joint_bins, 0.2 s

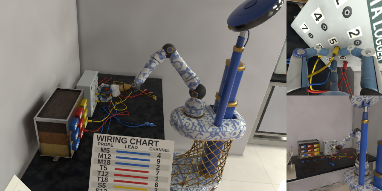R joints 41 41 43 112 20 -41 20, 717 -96 111, 93 -18 -34, 1 -88 48, 31, tips 0 -24 132, 20 12 132, -20 11 132. Torso joints 468. Base. Camera 710 1411 990, -17 -85 -50, -99 15 7

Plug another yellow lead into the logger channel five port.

132 119 131 140 128 125 133 92 128 124 130 132 130 129 122 131 130 128 128 128 128
